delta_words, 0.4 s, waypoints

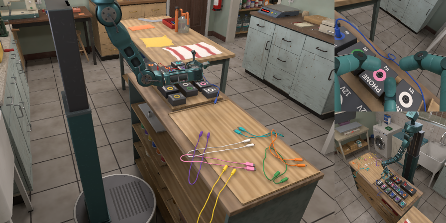R 218 674 1504, 51 39 77, 76 21 -61, 30, tips 0 -23 136, 20 12 136, -20 11 137. Base. Camera 1717, 1 54 84, 100 -1 0

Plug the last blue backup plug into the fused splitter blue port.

R right 13 down 1 near 31 tipnear 13 ccw 15 tipright 21t500500500i500500500m500500500 B500500500
